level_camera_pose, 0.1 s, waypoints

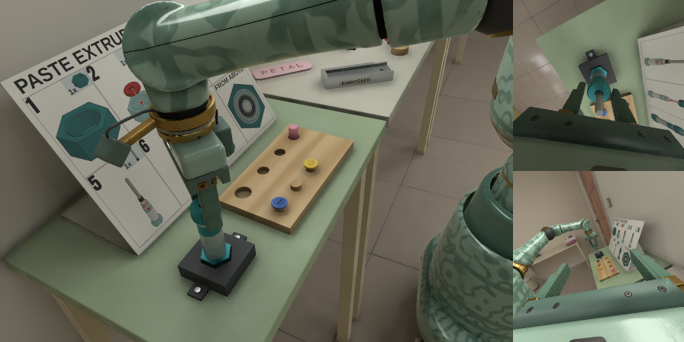R 249 151 926, -66 7 -75, -73 16 66, 110. L -99 358 376, -1 100 1, -42 -1 91, 47. Base. Camera 478, -6 63 77, 100 9 0
R562538481434507425427516566110 L475589344499600501458499591047 B500500500

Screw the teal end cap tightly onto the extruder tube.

L475589344500600501456499590047
